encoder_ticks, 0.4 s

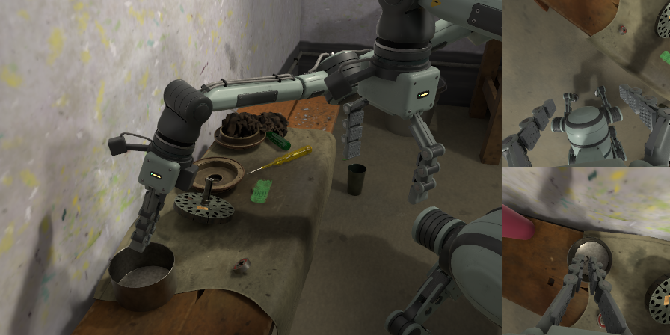R joints 62 23 -38 52 37 -78 53, 804 -295 118, 40 -5 -91, -61 -76 -23, 10. L joints 95 10 -83 87 94 -98 78, 515 -71 269, 0 0 -100, 0 -100 0, 116. Torso joints 124. Camera 916 304 614, -40 -75 -53, -88 48 -2
2752,2311,1611,2637,2471,1160,2656,10,3125,2156,1106,3037,3120,931,2935,116,124

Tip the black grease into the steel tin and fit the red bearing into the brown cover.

2740,2306,1611,2621,2467,1184,2650,0,3125,2156,1107,3037,3120,931,2935,116,124
